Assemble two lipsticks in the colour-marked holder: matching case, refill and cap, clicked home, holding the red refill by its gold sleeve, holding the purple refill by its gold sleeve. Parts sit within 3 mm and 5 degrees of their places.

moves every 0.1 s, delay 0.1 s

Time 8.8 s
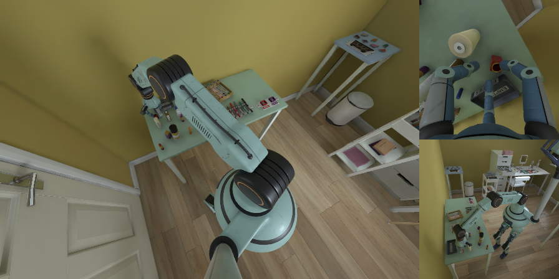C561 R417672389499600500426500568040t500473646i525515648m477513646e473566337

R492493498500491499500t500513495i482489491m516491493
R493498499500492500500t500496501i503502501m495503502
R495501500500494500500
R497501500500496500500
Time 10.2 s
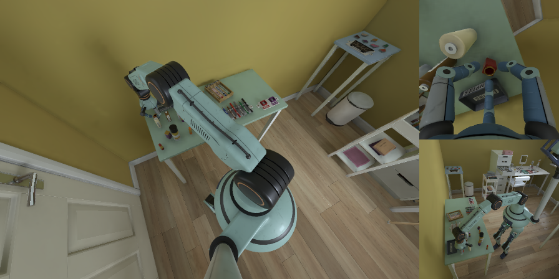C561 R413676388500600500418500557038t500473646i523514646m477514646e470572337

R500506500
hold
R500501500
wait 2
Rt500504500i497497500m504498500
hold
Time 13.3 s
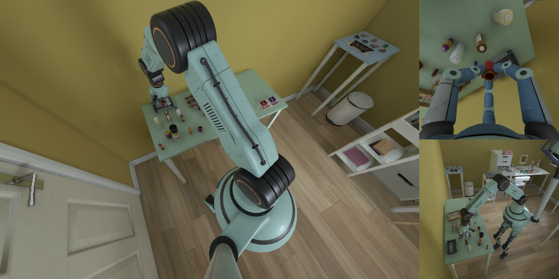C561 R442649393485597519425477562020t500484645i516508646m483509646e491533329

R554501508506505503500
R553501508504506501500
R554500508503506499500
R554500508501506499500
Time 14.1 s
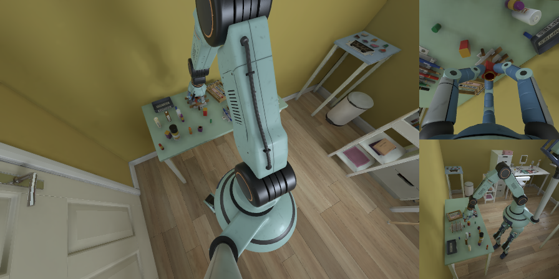C561 R489649401489596527437473572020t500484645i516508646m483509646e512523330

R554500509500507498500
R553500508500506498500t500513494i474493486
R553500508500506497500
R554500509500507497500
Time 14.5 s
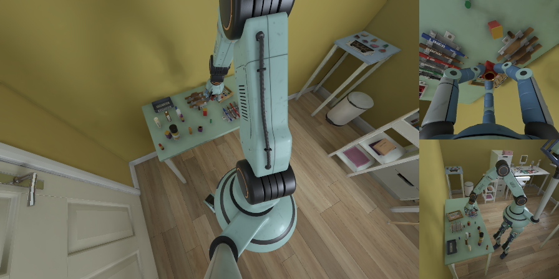C561 R510649405494596528442474577020t500484645i516509646m483509646e521522332

R553500509500507498500
R553500508501506498500
R553500508501506498500
R554500508500506498500t500512494m527490484
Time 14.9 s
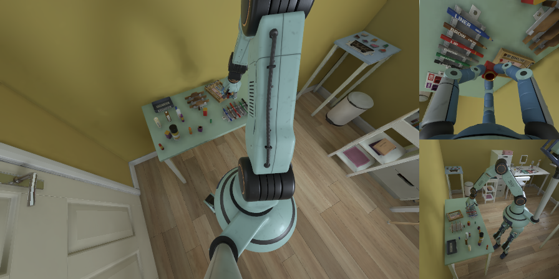C561 R536649409499596529450475583020t500485645i516509646m483509646e530522334

R554500509499506498500
R554501509497506498500
R554501509495506498500
R554502509494506499500
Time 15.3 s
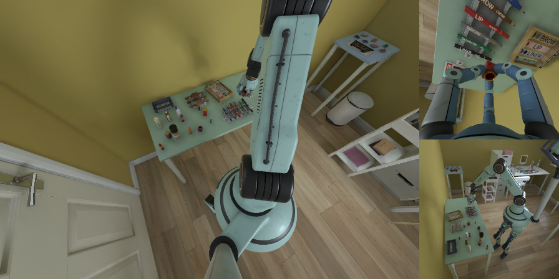C561 R557650413503597524456479588020t500485645i516509646m483510646e540526339

R554504509492506500500
R554508509490505501500t500511495
R553513510488505502500
R546518509489504502500
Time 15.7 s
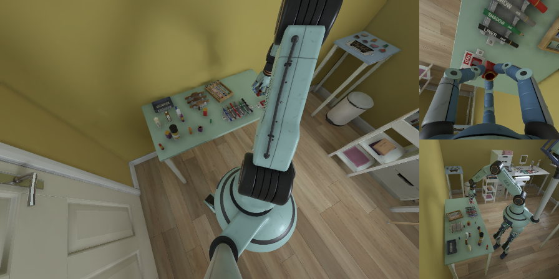C561 R583654417502600507464494593020t500484645i516509646m483510646e553537347

R536523507492503502500
R523524504495502502500
R512523502497501501500
R504518501t500510495i474492485m528491483
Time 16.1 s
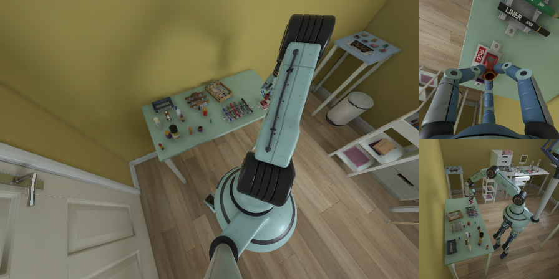C561 R591663418499600500467500594020t500484645i516509646m483510646e562550353

R500511501
R499506501
hold
R500502499
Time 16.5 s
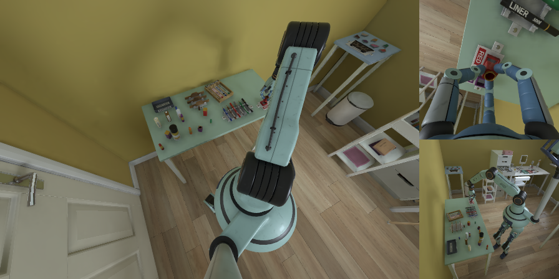C561 R591667419500600500467500594020t500484645i516509646m483510646e562553354

hold
R500500500
hold
hold
R500505502501498500500
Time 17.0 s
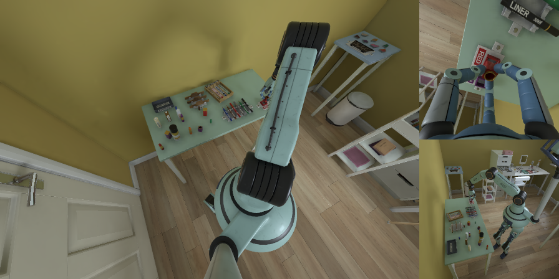C561 R592667419500600500466500594020t500484645i516509646m483510646e562553354

R501509505502496500500
R501509505502496500500
R501506504502497500500
R500504502501498500500
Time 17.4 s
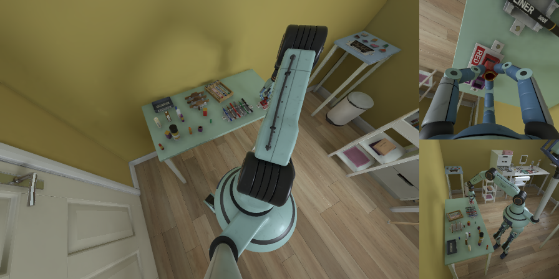C561 R592670421500600503462497592020t500484645i516509646m483510646e563555355

hold
Rt499509496i474493486
hold
hold
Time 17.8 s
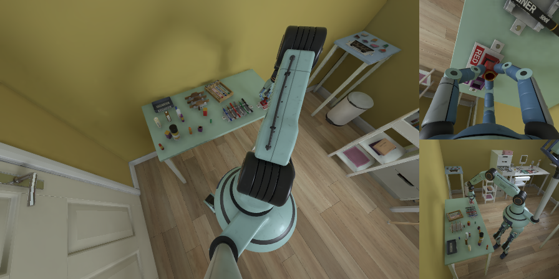C561 R592671421500600503461497592020t500484645i516509646m483510646e563555356

R500500500501499500500
R500502500m529491483
R500506500
R500509500
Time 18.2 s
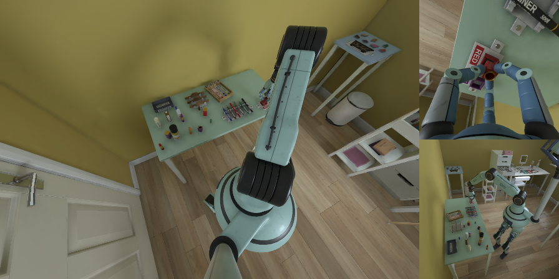C561 R592673421500600504460497592020t500484645i516509646m483510646e563556356

R500511500
R500511500t499508496
R500508500
R500504500
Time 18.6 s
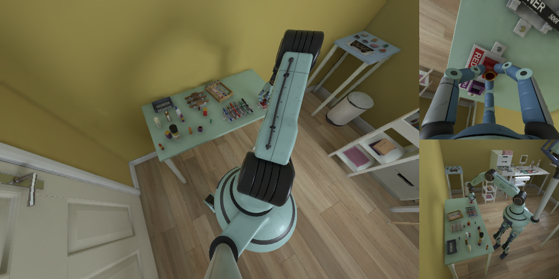C561 R592676421500600503460497592020t500484645i516509646m483510646e564558357

hold
R500501500t499508496i474494485
Rt499508496m529491482
Rt499508496
Rt500506498i479495490m523493488
Rt500502499i493498497m508498497
Rt500499500i501500500m499500500
Rt500497500i502502500m498501500
Rt500495500i504503500m496502500
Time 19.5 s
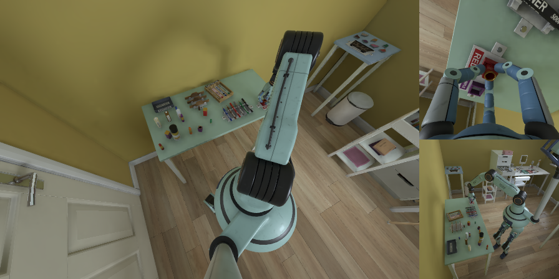C561 R592677421500600504460497592024t500482645i518510646m481511647e564559357

Rt500490501i506504500m494504500
Rt500492501
Rm497502500
hold
